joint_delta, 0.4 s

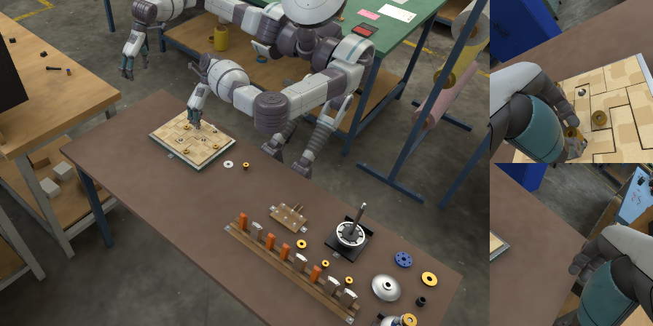R joints 145 100 -99 116 87 -66 8, 579 -557 206, 0 0 -100, 99 17 0, 79, tips 21 8 153, 30 108 155, 6 107 155. L joints 126 -4 -99 111 63 -107 133, 530 -247 80, 0 0 -100, -94 -34 0, 15, tips 22 -40 153, 29 -76 154, 5 -74 154. Torso joints 350. Base. Camera 1453 704 1243, -55 -40 -73, -64 77 6

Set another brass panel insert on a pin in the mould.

R500500499500500501500501t500500500i500500500m500500500 L489502497504486500504485t500492498i500505498m500503499 B500500500
